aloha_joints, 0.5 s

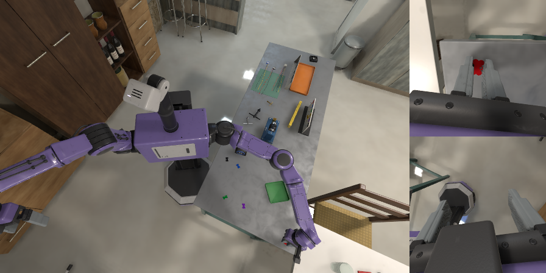R joints 159 -13 -64 81 79 -121 -19, 411 -459 458, 20 9 -98, 9 -99 -7, 94. L joints 91 62 71 58 85 80 -71, 579 520 14, 13 -11 -99, -65 -76 0, 18. Torso joints 747. Base. Camera 487 115 1119, -45 4 -89, 10 100 -1
[1.581, 1.075, 1.236, 1.016, 1.487, 1.396, -1.231, 0.19, 2.770, -0.223, -1.123, 1.406, 1.380, -2.119, -0.324, 1.00, 0.747, 0.000, 0.000, 0.000]

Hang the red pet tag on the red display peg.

[1.448, 1.253, 1.379, 1.113, 1.809, 1.154, -1.358, 0.18, 2.769, -0.224, -1.122, 1.404, 1.381, -2.119, -0.322, 1.00, 0.746, 0.000, 0.000, 0.001]
